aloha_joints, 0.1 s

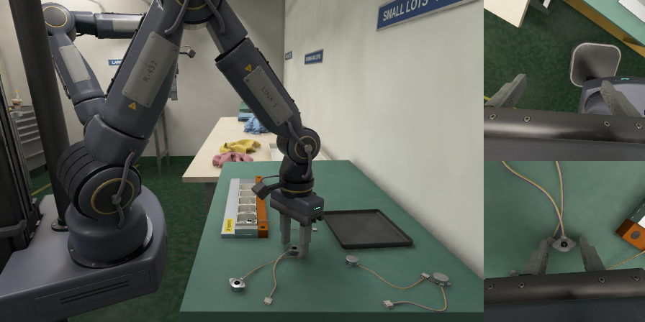R joints -20 33 -37 112 -1 37 158, 416 -277 902, 0 0 -100, -20 98 0, 44. L joints 6 -14 1 101 -20 91 -6, 290 338 1184, 0 0 -100, 0 -100 0, 110. Torso joints 538. Base. Camera 106 -736 1259, 37 88 -29, 92 -39 -2
[0.105, -0.247, 0.015, 1.759, -0.344, 1.595, -0.105, 1.00, -0.342, 0.576, -0.644, 1.950, -0.021, 0.639, 2.754, 0.40, 0.538, 0.000, 0.000, 0.000]

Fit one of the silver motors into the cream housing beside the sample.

[0.105, -0.247, 0.015, 1.760, -0.344, 1.595, -0.105, 1.00, -0.340, 0.580, -0.642, 1.951, -0.019, 0.634, 2.754, 0.37, 0.538, 0.000, 0.000, 0.001]
